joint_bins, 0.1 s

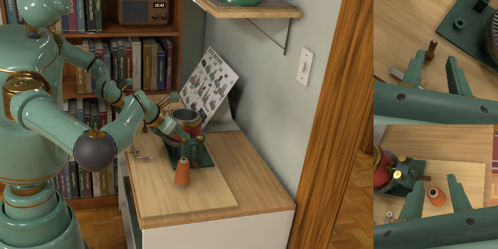R joints 96 60 -93 130 60 -67 -98, 530 -175 240, 71 29 -64, 37 -93 -1, 35. L joints 56 48 -82 136 58 -133 -29, 432 228 103, 64 28 -71, 41 -91 1, 33. Torso joints 285. Base. Camera 282 -1269 882, 20 85 -48, 98 -20 6

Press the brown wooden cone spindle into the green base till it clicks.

128 128 128 128 128 128 128 82 127 127 128 126 127 128 130 108 128 128 128 128
